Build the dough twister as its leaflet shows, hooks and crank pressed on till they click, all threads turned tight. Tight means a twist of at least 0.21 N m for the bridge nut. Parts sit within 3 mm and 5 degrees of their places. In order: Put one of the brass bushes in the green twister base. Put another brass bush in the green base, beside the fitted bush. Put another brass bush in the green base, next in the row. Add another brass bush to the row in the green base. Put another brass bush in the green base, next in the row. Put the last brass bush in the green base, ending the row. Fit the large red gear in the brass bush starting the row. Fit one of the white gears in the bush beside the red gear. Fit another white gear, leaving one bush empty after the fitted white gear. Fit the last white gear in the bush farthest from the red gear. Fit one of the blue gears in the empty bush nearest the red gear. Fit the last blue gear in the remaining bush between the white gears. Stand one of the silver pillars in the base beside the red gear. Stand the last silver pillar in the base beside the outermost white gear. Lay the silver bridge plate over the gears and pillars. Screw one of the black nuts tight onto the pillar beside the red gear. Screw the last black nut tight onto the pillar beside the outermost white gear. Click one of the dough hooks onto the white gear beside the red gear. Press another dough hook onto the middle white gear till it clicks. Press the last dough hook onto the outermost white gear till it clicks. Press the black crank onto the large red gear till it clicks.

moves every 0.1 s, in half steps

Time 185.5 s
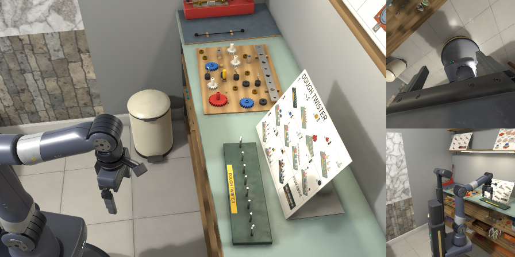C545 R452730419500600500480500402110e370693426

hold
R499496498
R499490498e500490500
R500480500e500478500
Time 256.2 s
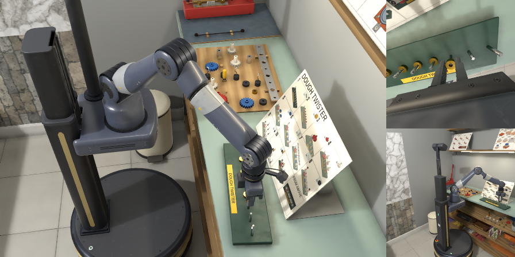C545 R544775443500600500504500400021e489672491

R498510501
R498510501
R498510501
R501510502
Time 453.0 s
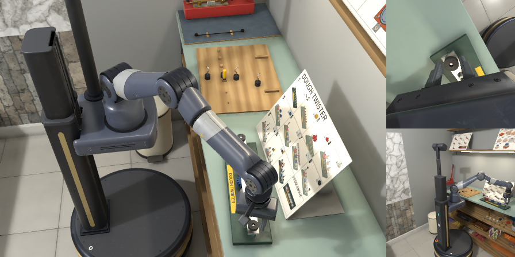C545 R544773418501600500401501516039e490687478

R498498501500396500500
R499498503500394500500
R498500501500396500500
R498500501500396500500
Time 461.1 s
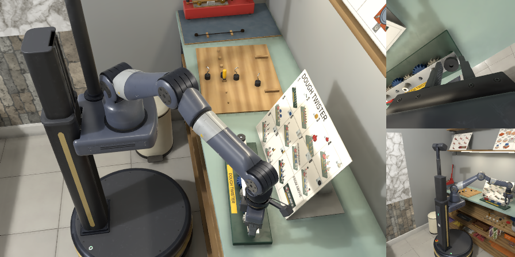C545 R544773419500600501484501401039e490687478

R498500501499396498500
R498498501499396498500
R498496501498396501500
R498498501498396501500
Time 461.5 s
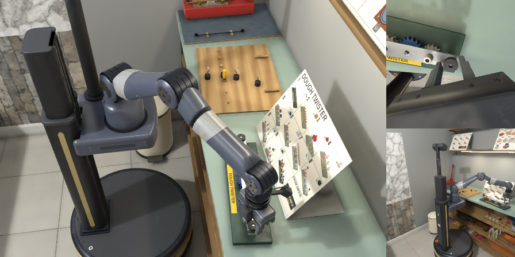C545 R544773419500600500559500419039e490687478

R499498503500394500500
R498498501500396500500
R498498501500396500500
R498498501500396500500
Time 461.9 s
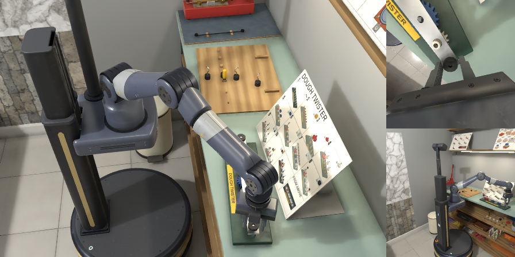C545 R544773419500600500599500484039e490687478

R498498501500418500500
R498498501500460500500
hold
hold
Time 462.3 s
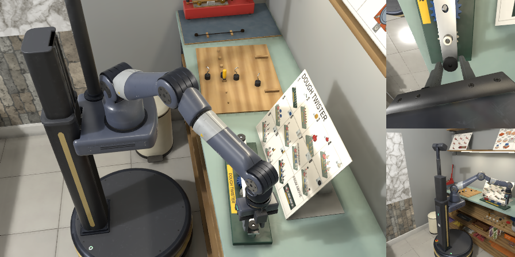C545 R544773419500600500598500522039e490687478

R499498503500502500485
hold
hold
hold
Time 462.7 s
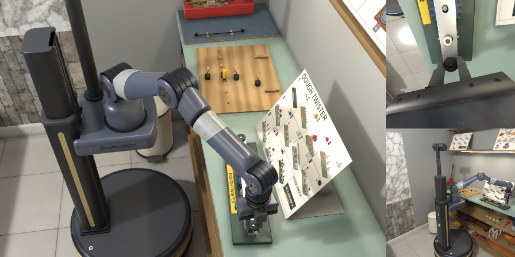C545 R544773419499600500598501521029e490687478

R501498502499500498500
hold
R501498502499524498500
R501500502499564498500
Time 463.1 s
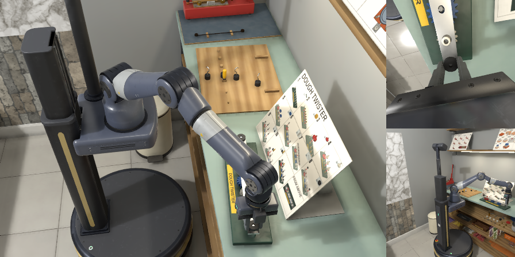C545 R544773419500600500600500508029e490687478

R501500502500594500500
R501500502500604500500
R501500502499606498500
R501500502499606498500
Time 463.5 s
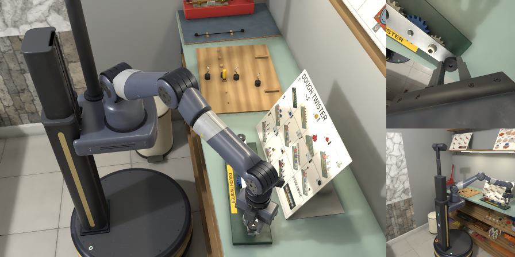C545 R544773419500600500577501436029e490687478

R501500502500606500500
R501500502500604500500
R501500502499604498500
R499500503499604498500
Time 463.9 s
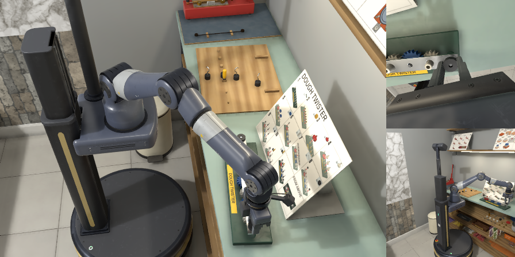C545 R544773419500600501510501401029e490687478

R499500503500606500500
R499500503500606500500
R499500503500606500500
R499498503500604500500
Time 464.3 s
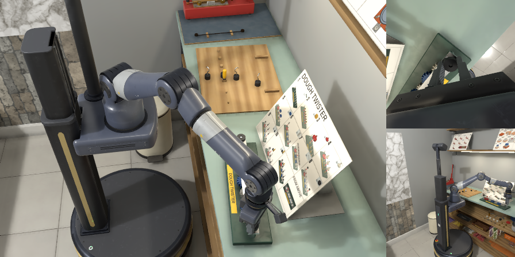C545 R544773418500600501436501423029e490687478

R499498503500604500500
R499498503500604500500
R500500504500604500500
R502500503500606500500
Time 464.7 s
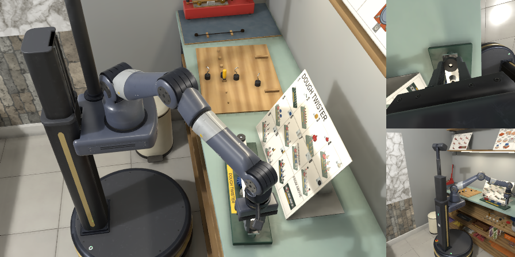C545 R544773418500600500401500490029e490687478

R502500503499606498500
R502500503499606498500
R502500503500606500500
R502500503499604498500
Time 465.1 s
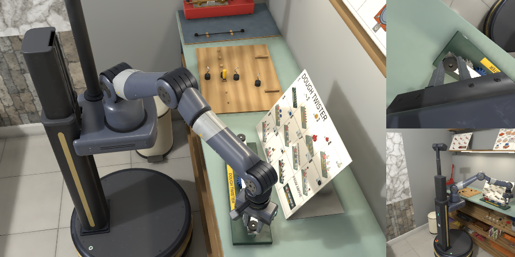C545 R544774418500600500423500564029e490687478

R502500503499604498500
R502500503499604498500
R502498503499606498500
R502498503499604498500
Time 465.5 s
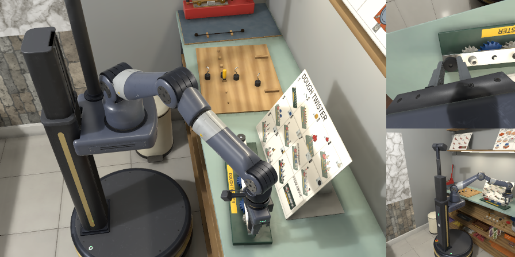C545 R544774418500600500490500600029e490686478

R501498502499604498500
R503500501499606498500
R503498501499582498500
R503498501499538498500
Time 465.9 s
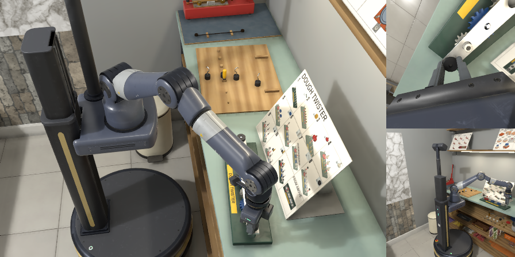C545 R544774419500600500553500585029e490687478

R503498501499510498500
hold
hold
R498498501500500500500
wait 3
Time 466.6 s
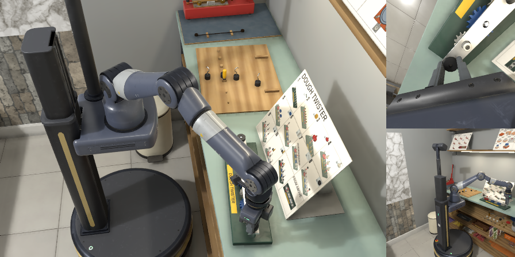C545 R544774419500600500554500584029e490687478

R498498501500500500510
hold
hold
hold
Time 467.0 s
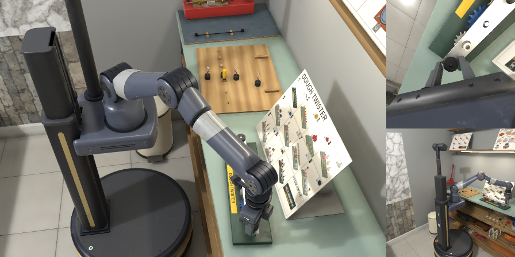C545 R544774418500600500554500584039e490687478

R501500502499482498500
R501500502499442498500
R501498502500410500500
R501496502500398500500
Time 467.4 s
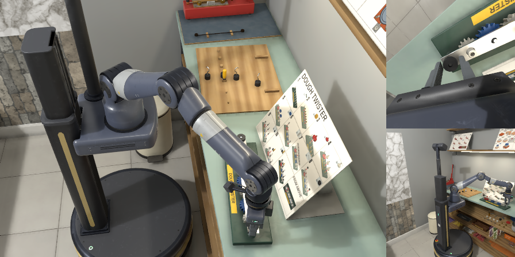C545 R544774419500600500509500600039e490687478

R500498500500396500500
R498498501500396500500
R498498501500396500500
R499498503500394500500
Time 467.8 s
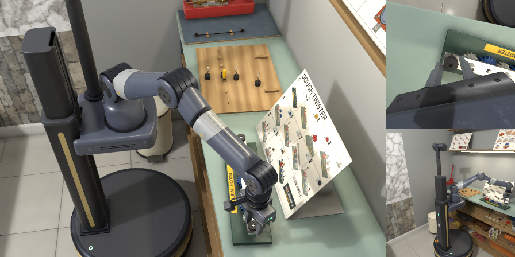C545 R544774418500600500436500577039e490687478

R498498501500396500500
R498498501500396500500
R498498501500396500500
R499500503500396500500
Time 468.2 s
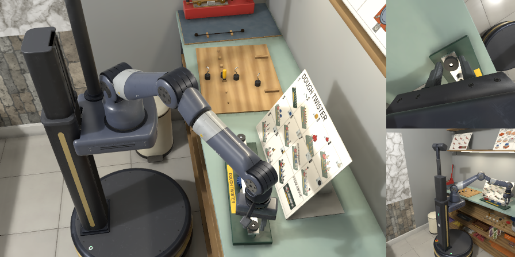C545 R544774418501600500402500519039e490687478

R499500503500396500500
R498498501500396500500
R498498501500394500500
R498498501500396500500
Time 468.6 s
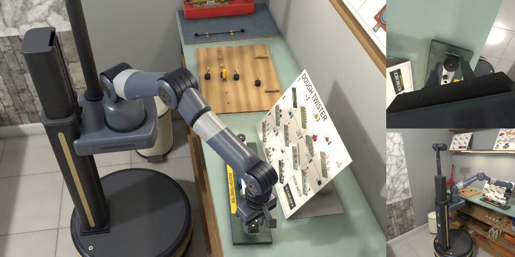C545 R544774419501600500417501444039e490687478

R498498501500396500500
R498498501500396500500
R498498501500396500500
R499498503500396500500
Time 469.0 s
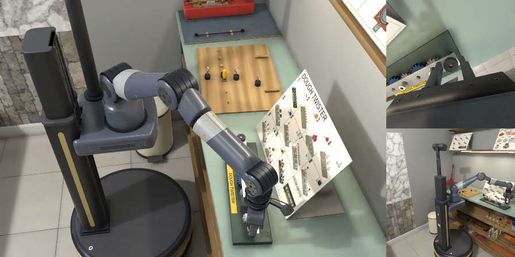C545 R544774418500600501491501400039e490687478

R499498503500396500500
R498498501498396501500
R498498501498396501500
R498498501500394500500
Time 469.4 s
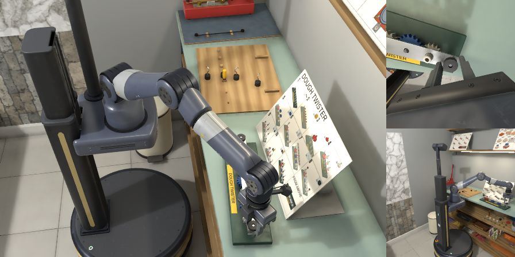C545 R544774419499600500564501423039e490687478

R498498501500394500500
R498498501500396500500
R499498503500396500500
R498498501500396500500
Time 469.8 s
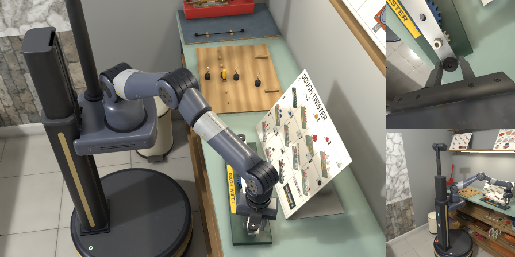C545 R544774419499600500600501491039e490687478

R498498501500412500500
R498498501500452500500
hold
hold
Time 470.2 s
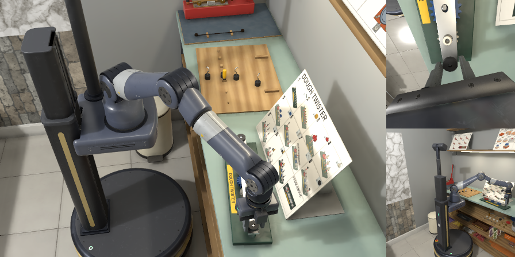C545 R544774419499600500598501522039e490687478

R498498501499500498485
hold
hold
hold
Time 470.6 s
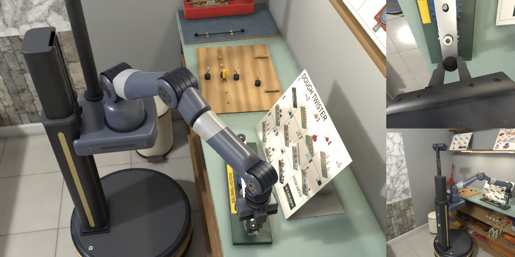C545 R544774418500600500598500522029e490687478

R501498502500518500500
R501498502500558500500
R501498502500590500500
R501500502500602500500
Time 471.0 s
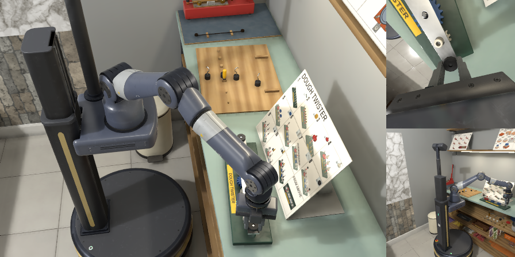C545 R544774418500600500597500475029e490687478

R501500502500606500500
R501498502500606500500
R501498502500606500500
R501498502499606498500
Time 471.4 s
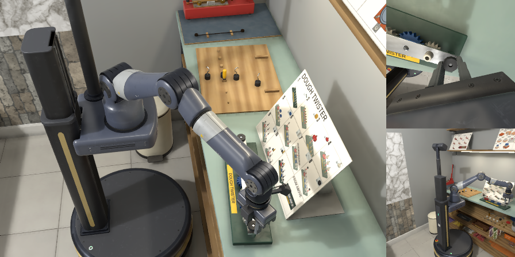C545 R544774418499600500551501414029e490687478

R501498502499606498500
R501498502499606498500
R501500502499606498500
R501500502499606498500
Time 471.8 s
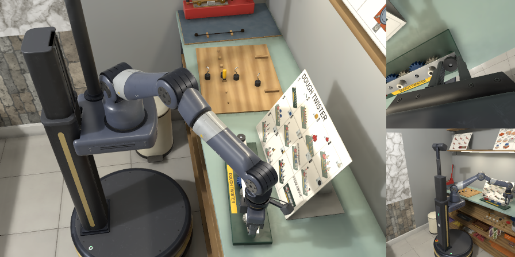C545 R544774419500600501475500403029e490687478

R501500502499606498500
R501498502499606498500
R501498502499604498500
R501498502500606500500
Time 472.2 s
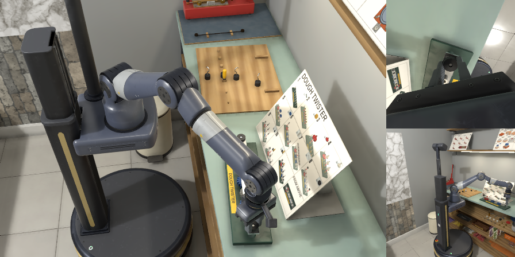C545 R544774419500600500414500449029e490687478

R501498502500606500500
R501498502499604498500
R501498502499604498500
R501500502499604498500
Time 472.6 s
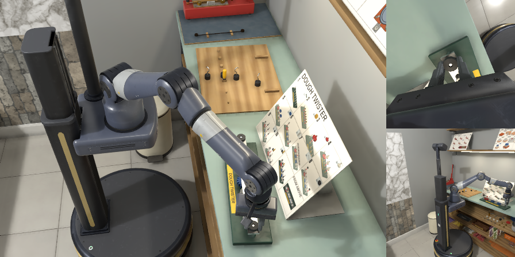C545 R544774419500600500403500525029e490687478

R501500502499606498500
R501500502499606498500
R501500502499604498500
R501498502499604498500
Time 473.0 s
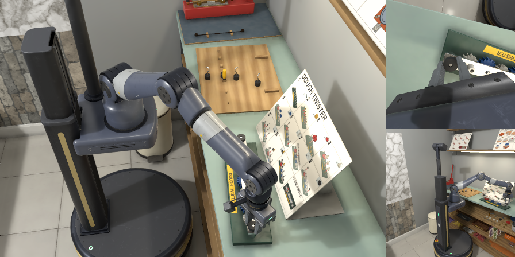C545 R544774419500600500450500586029e490687478

R501498502499604498500
R501498502499604498500
R501498502499604498500
R501498502499604498500
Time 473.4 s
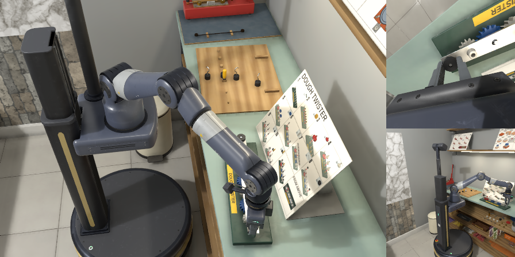C545 R544774418500600500526500597029e490687478

R501498502500588500500
R501498502500548500500
hold
hold
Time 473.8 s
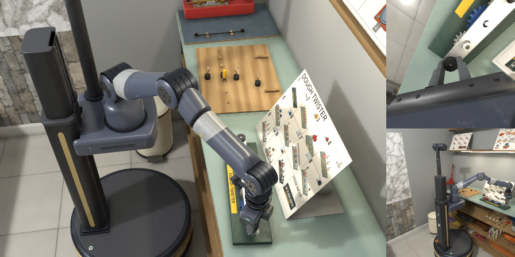C545 R544774418500600500554500584029e490687478

R501498502499500498510
hold
hold
R501498502500498500500
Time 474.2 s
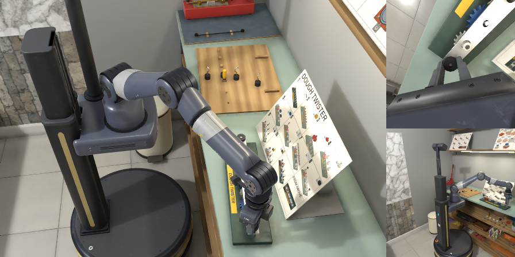C545 R544774418500600500554500584029e490687478

hold
hold
R498500501500496500500
R498500501500464500500
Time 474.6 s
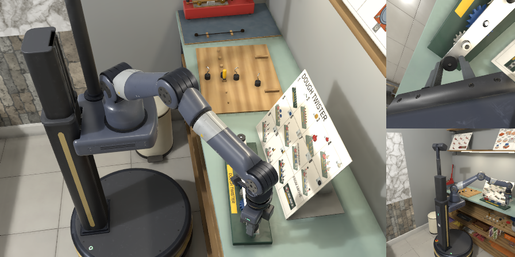C545 R545774419500600500550500587039e490687478

R498498501500424500500
R497498502500402500500
R498498501499396498500
R498498501499396498500
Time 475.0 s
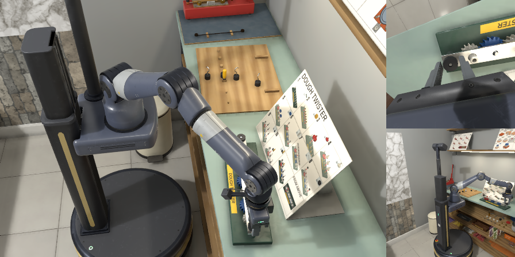C545 R544774418501600500480500598039e490687478

R498498501500396500500
R498498501498396501500
R499498503500394500500
R499498503500396500500
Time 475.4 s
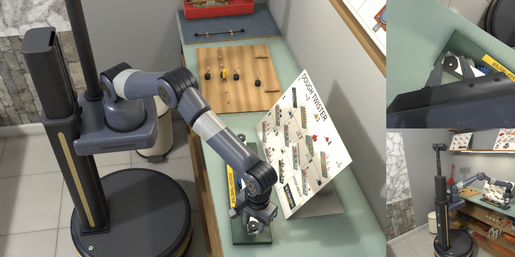C545 R544774419501600500417501555039e490687478

R498498501500396500500
R498498501500396500500
R498498501500398500500
R498498501500396500500
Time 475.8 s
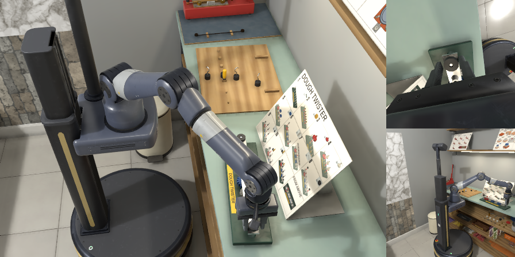C545 R544774419501600500402501481039e490687478

R498498501500396500500
R498500501500396500500
R499500503500396500500
R499498503498396501500
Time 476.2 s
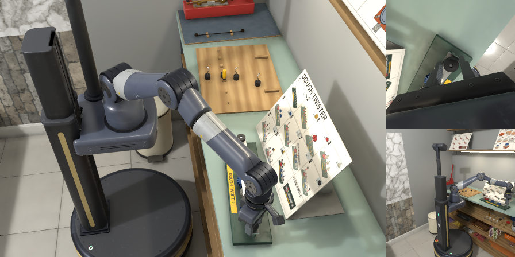C545 R544774419500600501445501417039e490687478

R498498501498396501500
R498498501500396500500
R498498501500396500500
R498498501500396500500
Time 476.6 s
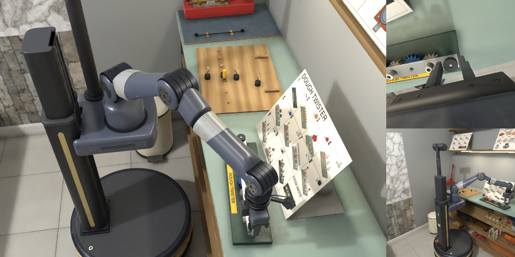C545 R544774418500600500520500402039e490687478

R499498503500394500500
R499498503500396500500
R498498501500396500500
R498498501500396500500
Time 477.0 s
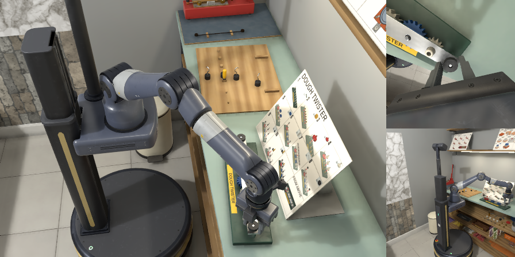C545 R544774419500600500584501445039e490687478

R498498501500396500500
R498498501500396500500
R498498501499398498500
R498498501499432498500
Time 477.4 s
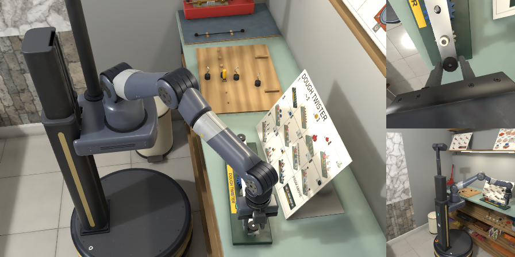C545 R544774419500600500600500510039e490687478

R498498501500474500500
hold
R499498503500500500485
hold
R498498501
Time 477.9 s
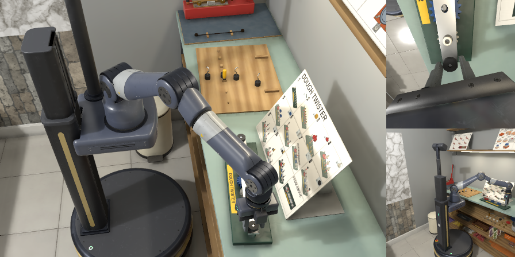C545 R544774419500600500598500522039e490687478

hold
hold
hold
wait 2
R501498502500502500500
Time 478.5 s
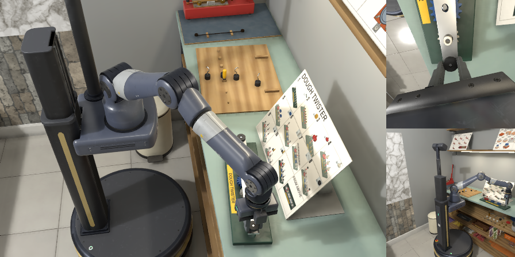C545 R544774418500600500598500521029e490687478

R501498502500536500500
R501498502500578500500
R501498502500598500500
R501498502500604500500
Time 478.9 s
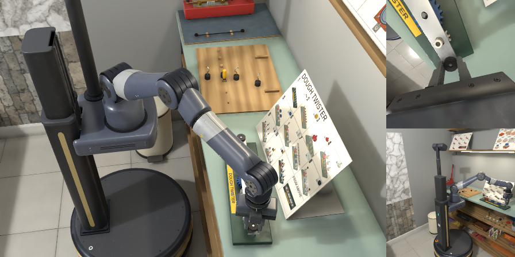C545 R544774418500600500597500475029e490687478

R501498502500606500500
R501498502500606500500
R501498502500606500500
R501498502500606500500
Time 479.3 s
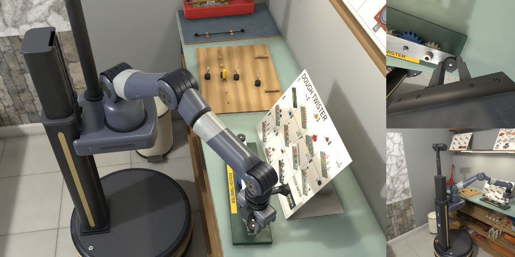C545 R544774418500600501551501414029e490687478

R501498502500606500500
R501498502500606500500
R501498502500604500500
R501498502500606500500
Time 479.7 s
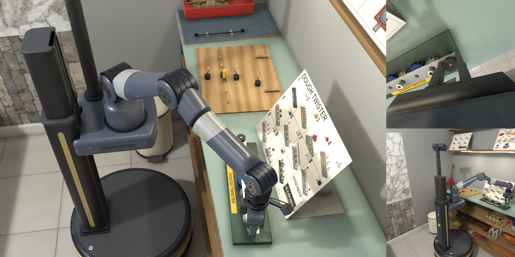C545 R544774419500600501476501403029e490687478

R501498502500606500500
R501498502500606500500
R501498502500606500500
R501498502500606500500
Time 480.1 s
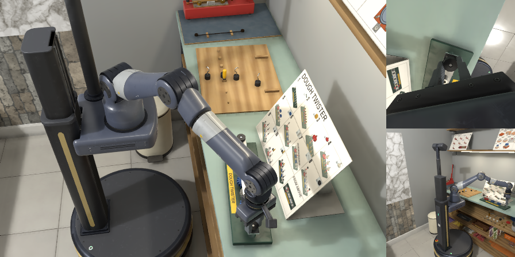C545 R544774419500600501414501449029e490687478

R501498502500606500500
R501498502500606500500
R501498502500606500500
R501498502500606500500
